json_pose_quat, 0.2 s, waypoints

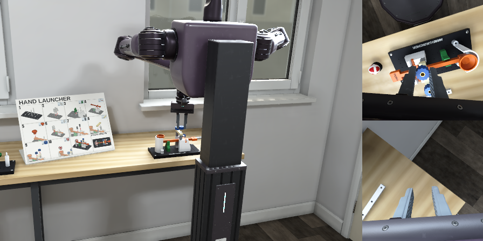R 421 -292 173, 25 -28 -93, -74 -67 0, 31. L 351 -15 149, 0 0 -100, 37 93 0, 22. Base. Camera -1234 597 709, 89 -34 -30, -34 -94 5
{"right": {"position": [0.421, -0.292, 0.173], "rotation": [0.078, 0.899, -0.396, 0.172], "gripper": 0.031}, "left": {"position": [0.351, -0.015, 0.149], "rotation": [0.001, -0.188, -0.982, 0.001], "gripper": 0.022}, "base": [0.000, 0.000, 0.000]}

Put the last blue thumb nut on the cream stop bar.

{"right": {"position": [0.421, -0.293, 0.173], "rotation": [0.077, 0.897, -0.401, 0.171]}, "left": {"position": [0.354, -0.014, 0.137], "gripper": 0.000}, "base": [0.000, 0.000, -0.001]}
